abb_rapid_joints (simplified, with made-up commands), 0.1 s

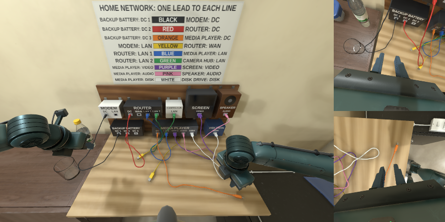R joints 64 57 -82 130 62 -98 144, 341 -242 119, 7 -21 -98, -95 -31 -1, 25. L joints 110 82 -115 133 64 -67 57, 416 318 219, 49 0 -87, 1 -100 0, 30. Torso joints 494. Base. Head 0 34. Camera 118 0 590, 83 0 -56, 0 -100 0
T_ROB_R: MoveAbsJ [63.8,57.1,-82.4,130.1,62.2,-98.0,144.3], v10, fine, tool0;
T_ROB_R: g_MoveTo 24.9;
T_ROB_L: MoveAbsJ [109.7,82.4,-115.0,133.0,63.9,-66.7,57.3], v10, fine, tool0;
T_ROB_L: g_MoveTo 29.9;
Set_torso [493.9];
Set_base [0.0,0.0,0.0];
Set_head [0.1,34.3];

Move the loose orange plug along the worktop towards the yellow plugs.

T_ROB_R: MoveAbsJ [61.3,65.2,-81.2,132.7,63.3,-94.6,147.2], v400, fine, tool0;
T_ROB_L: MoveAbsJ [109.8,82.4,-115.0,133.1,64.0,-66.8,57.3], v10, fine, tool0;
Set_base [0.3,0.0,0.0];
